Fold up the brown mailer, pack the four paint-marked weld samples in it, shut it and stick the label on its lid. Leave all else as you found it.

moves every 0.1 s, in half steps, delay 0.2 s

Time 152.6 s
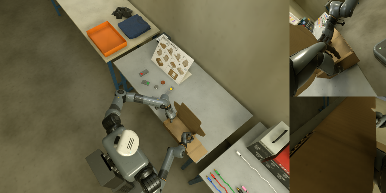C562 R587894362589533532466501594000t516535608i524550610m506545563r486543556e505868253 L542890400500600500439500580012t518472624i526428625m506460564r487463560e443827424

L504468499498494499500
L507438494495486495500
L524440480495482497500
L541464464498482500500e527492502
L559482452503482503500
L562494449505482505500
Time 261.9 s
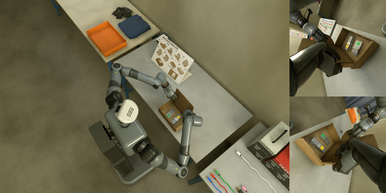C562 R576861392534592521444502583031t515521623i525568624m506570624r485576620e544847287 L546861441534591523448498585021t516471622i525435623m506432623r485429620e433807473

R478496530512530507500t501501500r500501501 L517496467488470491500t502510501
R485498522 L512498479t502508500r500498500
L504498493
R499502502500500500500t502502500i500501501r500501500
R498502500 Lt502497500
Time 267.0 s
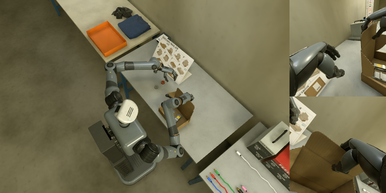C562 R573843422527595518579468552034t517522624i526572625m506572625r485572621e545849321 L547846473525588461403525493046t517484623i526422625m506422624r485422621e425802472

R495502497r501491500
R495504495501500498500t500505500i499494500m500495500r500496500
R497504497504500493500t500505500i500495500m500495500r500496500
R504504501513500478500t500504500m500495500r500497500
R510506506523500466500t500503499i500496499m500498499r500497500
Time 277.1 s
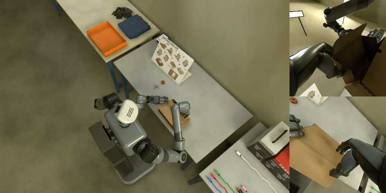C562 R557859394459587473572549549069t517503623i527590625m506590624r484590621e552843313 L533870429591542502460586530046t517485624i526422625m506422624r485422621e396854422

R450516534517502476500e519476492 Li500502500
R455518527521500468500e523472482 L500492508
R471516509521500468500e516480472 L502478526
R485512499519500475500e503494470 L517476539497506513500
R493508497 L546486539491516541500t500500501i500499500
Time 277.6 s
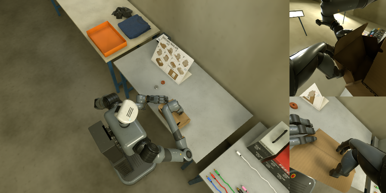C562 R547864401478596485582526551069t516504623i527590625m506590624r484590621e557836310 L533868432591542502460587530045t517484623i526423624m506422624r485422621e396854424

R498504500503500497500 L561498531491520558500
R500504502500500500500t501501500 L553504525494516553500
L543506519497514542500
R500500498 L538506512498514537500
L537506508500516535500e591394575
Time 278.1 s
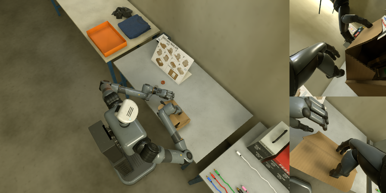C562 R547865401483598489583520552070t516503623i527590625m506590624r484590621e557836308 L545868439566574487433566533045t517484624i526423624m506422624r485422621e412832459

L541510507503518530500e595406554
Rt501501501 L544514502504522528500e601414538
L543514498506524527500e604424523
L550518493511532528500e619438507
Rt501502500 L569530480520546532500e663452485
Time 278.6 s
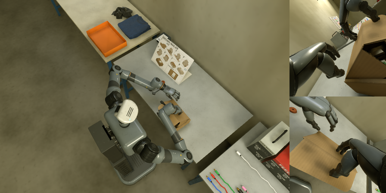C562 R547865401483598490583520552070t517503624i527590625m506590624r484590621e557836308 L556872440540589481424545547045t517484624i526423624m506422624r485422621e438808473

L582546473527556535500
L575562468528554532500
L552568469524544523500
L518562471517526512500
L494548481510510506500
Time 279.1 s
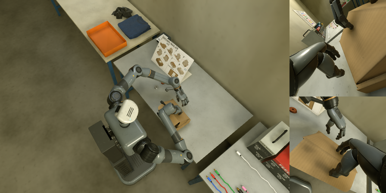C562 R547865401483598490583520552070t518503624i527590625m506590624r484590621e557837308 L572886433506599490446512583045t517484624i526423624m506422624r485422621e480804460

Rt499503500 L490526492
hold
hold
Rt500502500
hold
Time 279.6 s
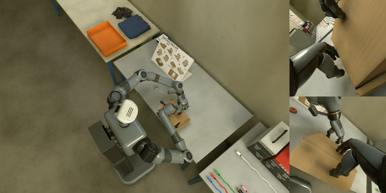C562 R546865401483598490583520552069t517504624i527590625m506590624r484590621e557837308 L571892431503600494449507586045t517484624i526423624m506422624r485422621e483806457

hold
R500508498507498488500
R499518494515494476500
R501522494516494474500
R504520499515496476500t499502500
R509522504514500480500
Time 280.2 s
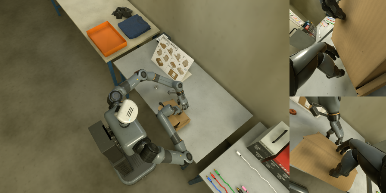C562 R546867401494600496583507555069t518504623i527590625m506590624r484590621e557837303 L571892431503600494449507586045t517484624i526423624m506422624r485422621e483806457

R513526505512500483500
R516526507507500488500t498504501
R521524510504500493500t498506501
R524522513500500500500
R526520513497500503500t498510501
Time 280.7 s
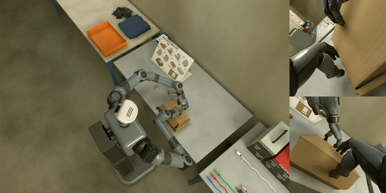C562 R549872402508599506583490556074t517499623i527590625m506590624r484590621e555839301 L571892431503600494449507586045t517484624i526423624m506422624r485422621e483806457

R518518508500500498500t498511501e504494501 Li500499501
R508518500506500490500t498512501
R499518496507500488500t499512500
R495516495506500492500t500512500
R493512496t501510500
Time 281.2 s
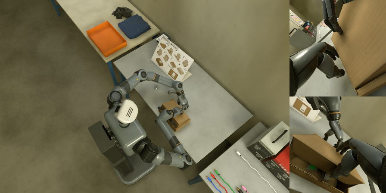C562 R552877404511599507582487555071t515502624i527590625m506590624r484590621e555839300 L571892431503600494449507586046t517484624i526422625m506422624r485422621e483806457

R492512494498498500500
R492512494497500503500t502506500i500498500 Li500500499
R490512492496500507500t502504500m500497500
Rt502504501i500495501m500495501
R495510495t502503501i499494501m500493501r500499500
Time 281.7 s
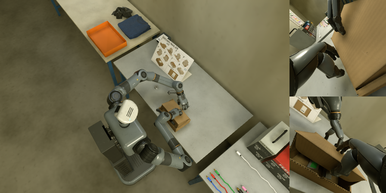C562 R550878403512599509582485555069t516507623i528593624m506594624r484590621e554840299 L571892431503600494449507586045t517484624i526422625m506422624r485422621e483806457

Ri499493500m500491501
Rt501506500i500496501m500497501r500497500
Rt500508500i500495501
R495510497i500496501m500497500
R491518496500502500500t500507500r500499500
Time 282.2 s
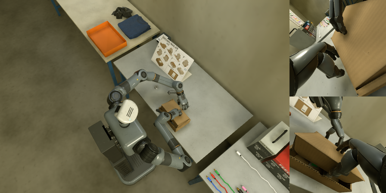C562 R549879402511599508582486555073t517505624i528593625m506595625r484589621e554840299 L571892431503600494449507586046t517484624i526422624m506422624r485422621e483806457

R483524496501502498500
R472516494t500506500
R461506491497500505500t501506500r500499500
R459500491t501507500i499493501r500499500
R465500492i500493500m500495500e496506507
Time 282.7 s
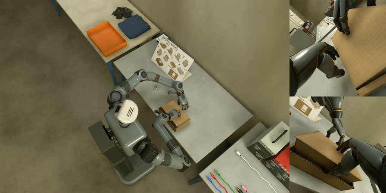C562 R546881401514599509582483554072t516507624i528594625m506597624r484589621e552843299 L571892431503600494449507586046t517484624i526422624m506422624r485422621e483806457

R478502495t500493499i500497499m500494500r500501500
Rm500494500
Rt500492500m500494500
hold
R500500500500500500500m500494500
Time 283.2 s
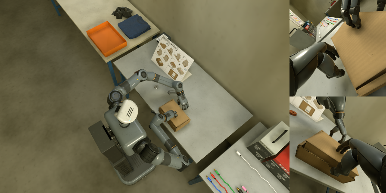C562 R540880400513599509583485554068t517506623i527589624m506593624r484590621e551843300 L571892431503600494449507586046t517484624i526422624m506422624r485422621e483806457

Ri500500501m500494500
Rm500495501
hold
Rm500496500
hold
R498504499499500502500
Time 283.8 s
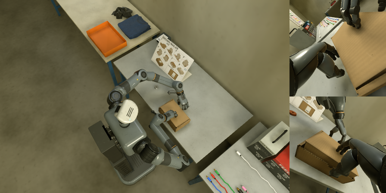C562 R540880400513599509583484554068t517504624i527589625m506588625r484590621e551843300 L571892431503600494449507586046t517484624i526422624m506422624r485422621e483806457

R496508499497500503500m500497500
Rm500498500
hold
hold
R488502491494500512500
R477504483487500522500m500499500
